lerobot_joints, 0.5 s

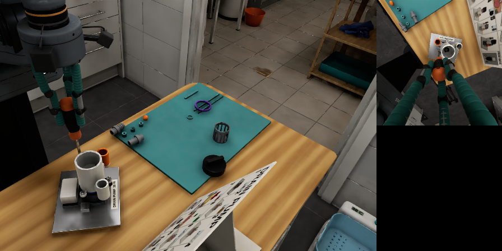R joints -35 46 -9 134 -16 63 45, 391 52 244, 2 1 -100, 96 28 3, 31. Torso joints 777. Base. Camera 880 -180 672, -47 60 -65, 74 67 8
{"j1.pos": -34.5, "j2.pos": 46.0, "j3.pos": -9.5, "j4.pos": 134.3, "j5.pos": -16.1, "j6.pos": 63.2, "j7.pos": 44.8, "grip.pos": 24, "t1.pos": 777.2, "forward.pos": 0.0, "left.pos": 0.0, "turn_left.pos": 0.0}

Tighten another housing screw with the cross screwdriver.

{"j1.pos": -27.2, "j2.pos": 35.3, "j3.pos": -10.1, "j4.pos": 134.9, "j5.pos": -15.9, "j6.pos": 64.9, "j7.pos": -18.9, "grip.pos": 14, "t1.pos": 777.3, "forward.pos": 0.0, "left.pos": 0.0, "turn_left.pos": 0.0}
